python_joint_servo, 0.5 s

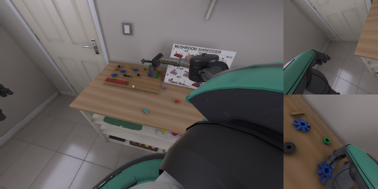R joints 70 56 -87 49 -113 39 -139, 596 -558 25, 1 1 -100, 83 -55 0, 32, tips 15 19 125, 24 67 126, 6 65 125, -10 41 63, -21 40 57. L joints 53 41 -30 118 44 -104 42, 486 189 279, 0 0 -100, -100 0 0, 96, tips 15 12 123, 21 -106 124, 4 -106 125, -13 -107 122, -28 -104 102. Torso joints 352. Base. Head -37 46. Camera 78 -48 529, 53 -42 -74, -60 -80 2
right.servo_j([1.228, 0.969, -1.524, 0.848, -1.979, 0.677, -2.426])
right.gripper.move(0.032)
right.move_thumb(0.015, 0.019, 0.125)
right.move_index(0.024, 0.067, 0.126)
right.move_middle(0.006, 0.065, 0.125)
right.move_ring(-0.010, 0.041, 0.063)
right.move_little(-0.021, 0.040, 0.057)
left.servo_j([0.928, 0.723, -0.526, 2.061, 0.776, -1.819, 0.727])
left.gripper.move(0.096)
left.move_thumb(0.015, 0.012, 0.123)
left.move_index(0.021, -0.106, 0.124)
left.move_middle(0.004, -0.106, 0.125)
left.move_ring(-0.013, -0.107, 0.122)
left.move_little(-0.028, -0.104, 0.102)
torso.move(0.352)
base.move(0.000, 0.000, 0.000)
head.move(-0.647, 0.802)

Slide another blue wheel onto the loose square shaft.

right.servo_j([1.303, 1.084, -1.516, 1.032, -2.027, 0.802, -2.357])
right.gripper.move(0.017)
right.move_thumb(0.015, 0.025, 0.124)
right.move_index(0.024, 0.063, 0.125)
right.move_middle(0.006, 0.064, 0.125)
left.servo_j([0.927, 0.725, -0.524, 2.064, 0.777, -1.820, 0.727])
head.move(-0.649, 0.800)
